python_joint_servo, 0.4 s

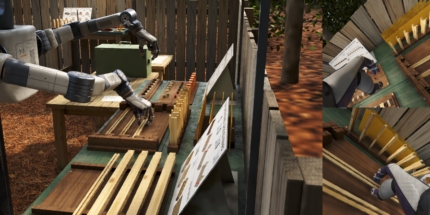R joints 75 -6 -96 76 -143 81 -88, 558 158 15, 4 1 -100, 100 -4 4, 16, tips 15 31 124, 23 61 125, 7 61 125, -10 43 56, -22 39 54. L joints 109 85 -94 98 86 -68 12, 528 491 243, 0 0 -100, -100 3 0, 29, tips 15 -25 124, 24 -69 125, 6 -69 125, -10 -40 66, -21 -39 60. Torso joints 678. Base. Camera 858 -1440 603, -13 94 -30, 99 14 0
right.servo_j([1.315, -0.113, -1.684, 1.322, -2.488, 1.413, -1.530])
right.gripper.move(0.016)
right.move_thumb(0.015, 0.031, 0.124)
right.move_index(0.023, 0.061, 0.125)
right.move_middle(0.007, 0.061, 0.125)
right.move_ring(-0.010, 0.043, 0.056)
right.move_little(-0.022, 0.039, 0.054)
left.servo_j([1.901, 1.480, -1.645, 1.706, 1.506, -1.186, 0.207])
left.gripper.move(0.029)
left.move_thumb(0.015, -0.025, 0.124)
left.move_index(0.024, -0.069, 0.125)
left.move_middle(0.006, -0.069, 0.125)
left.move_ring(-0.010, -0.040, 0.066)
left.move_little(-0.021, -0.039, 0.060)
torso.move(0.678)
base.move(0.000, 0.000, 0.000)

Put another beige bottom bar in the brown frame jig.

right.servo_j([1.342, -0.094, -1.669, 1.362, -2.464, 1.441, -1.536])
right.gripper.move(0.029)
right.move_thumb(0.015, 0.025, 0.124)
right.move_index(0.023, 0.068, 0.125)
right.move_middle(0.007, 0.068, 0.125)
right.move_ring(-0.010, 0.041, 0.061)
right.move_little(-0.021, 0.039, 0.055)
left.servo_j([1.902, 1.481, -1.644, 1.708, 1.505, -1.187, 0.208])
left.move_index(0.023, -0.069, 0.125)
